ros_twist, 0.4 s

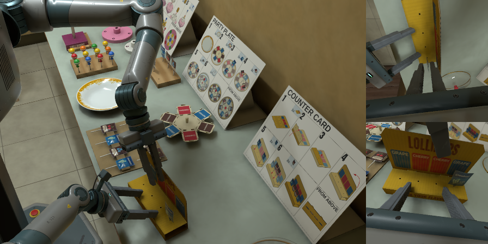R 559 -98 50, 60 54 -59, 67 -74 0, 86. L 594 -83 153, 31 -34 -89, 75 66 1, 18. Base. Camera 814 -899 1091, -13 75 -65, 99 16 -1

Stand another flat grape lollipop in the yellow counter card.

right_twist: {linear: {x: 0.000, y: 0.000, z: 0.000}, angular: {x: 0.00, y: 0.00, z: 0.00}}
right_gripper: {position: 0.086}
left_twist: {linear: {x: -0.149, y: 0.186, z: -0.007}, angular: {x: 0.01, y: 0.01, z: -0.05}}
left_gripper: {position: 0.021}
cmd_vel: {linear: {x: 0.000, y: 0.000}, angular: {z: 0.000}}
